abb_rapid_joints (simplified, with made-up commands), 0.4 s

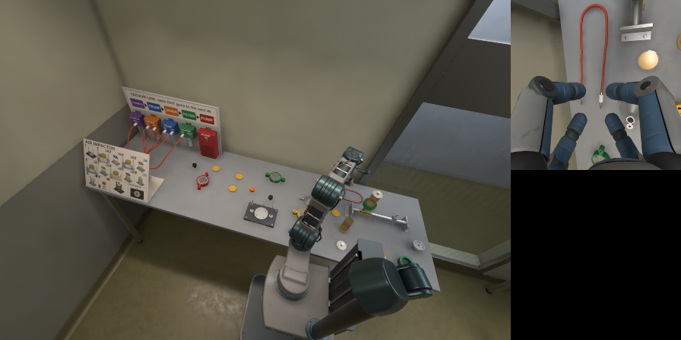R joints 94 21 3 101 -1 55 -152, -127 -558 239, -14 -33 -93, 76 57 -32, 45, tips 0 -32 158, 31 0 157, 0 32 157, -31 0 157. Torso joints 594. Base. Camera 217 354 1183, 10 -66 -75, -97 -22 6
MoveAbsJ [93.9,20.8,2.6,101.0,-1.3,55.1,-152.1], v10, fine, tool0;
g_MoveTo 44.6;
Set_thumb [0.0,-31.6,157.5];
Set_index [31.4,0.0,157.1];
Set_middle [0.0,32.0,157.5];
Set_ring [-31.5,0.0,157.4];
Set_torso [593.7];
Set_base [0.0,0.0,0.0];

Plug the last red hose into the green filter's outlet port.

MoveAbsJ [94.3,17.4,22.4,89.2,-1.9,58.8,-147.4], v300, fine, tool0;
g_MoveTo 44.8;
Set_thumb [0.0,-32.1,157.5];
Set_index [32.2,0.0,157.2];
Set_middle [0.0,31.9,157.6];
Set_ring [-31.2,0.0,157.5];
Set_base [0.1,0.0,0.0];
